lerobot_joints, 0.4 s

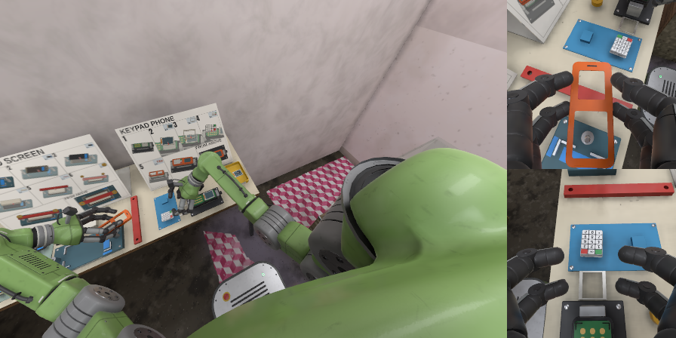R joints -19 -7 57 52 76 -103 53, 494 126 74, -1 73 -69, 100 1 0, 49, tips 18 -32 132, 18 33 131, -18 32 131, -18 -32 131. L joints 39 2 56 48 110 -153 62, 509 330 110, 24 -65 -72, -94 -34 0, 37, tips 18 27 147, 18 -27 147, -18 -29 147, -18 29 147. Torso joints 702. Base. Camera 99 -30 719, 52 -26 -81, -45 -89 0
{"right_j1.pos": -18.7, "right_j2.pos": -7.3, "right_j3.pos": 57.3, "right_j4.pos": 51.8, "right_j5.pos": 75.9, "right_j6.pos": -102.7, "right_j7.pos": 53.2, "right_grip.pos": 39, "right_thumb_x.pos": 18.4, "right_thumb_y.pos": -32.4, "right_thumb_z.pos": 131.6, "right_index_x.pos": 18.4, "right_index_y.pos": 32.6, "right_index_z.pos": 131.4, "right_middle_x.pos": -18.4, "right_middle_y.pos": 32.1, "right_middle_z.pos": 131.1, "right_ring_x.pos": -18.4, "right_ring_y.pos": -32.1, "right_ring_z.pos": 131.1, "left_j1.pos": 38.8, "left_j2.pos": 2.2, "left_j3.pos": 56.1, "left_j4.pos": 47.9, "left_j5.pos": 110.1, "left_j6.pos": -152.5, "left_j7.pos": 61.6, "left_grip.pos": 30, "left_thumb_x.pos": 18.4, "left_thumb_y.pos": 26.8, "left_thumb_z.pos": 146.8, "left_index_x.pos": 18.4, "left_index_y.pos": -26.7, "left_index_z.pos": 146.7, "left_middle_x.pos": -18.4, "left_middle_y.pos": -28.7, "left_middle_z.pos": 146.8, "left_ring_x.pos": -18.4, "left_ring_y.pos": 28.7, "left_ring_z.pos": 146.8, "t1.pos": 702.3, "forward.pos": 0.0, "left.pos": 0.0, "turn_left.pos": 0.0}

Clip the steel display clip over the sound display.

{"right_j1.pos": -19.8, "right_j2.pos": -6.7, "right_j3.pos": 56.2, "right_j4.pos": 51.4, "right_j5.pos": 74.4, "right_j6.pos": -100.5, "right_j7.pos": 52.8, "right_grip.pos": 39, "right_thumb_x.pos": 18.4, "right_thumb_y.pos": -32.4, "right_thumb_z.pos": 131.7, "right_index_x.pos": 18.4, "right_index_y.pos": 32.8, "right_index_z.pos": 131.5, "right_middle_x.pos": -18.4, "right_middle_y.pos": 32.0, "right_middle_z.pos": 131.8, "right_ring_x.pos": -18.4, "right_ring_y.pos": -32.9, "right_ring_z.pos": 131.8, "left_j1.pos": 38.8, "left_j2.pos": 2.1, "left_j3.pos": 56.1, "left_j4.pos": 47.9, "left_j5.pos": 110.2, "left_j6.pos": -152.5, "left_j7.pos": 61.6, "left_grip.pos": 30, "left_thumb_x.pos": 18.4, "left_thumb_y.pos": 27.1, "left_thumb_z.pos": 146.6, "left_index_x.pos": 18.4, "left_index_y.pos": -26.5, "left_index_z.pos": 146.7, "left_middle_x.pos": -18.4, "left_middle_y.pos": 9.3, "left_middle_z.pos": 130.8, "left_ring_x.pos": -18.4, "left_ring_y.pos": -9.2, "left_ring_z.pos": 130.8, "t1.pos": 702.3, "forward.pos": -0.1, "left.pos": 0.1, "turn_left.pos": 0.0}
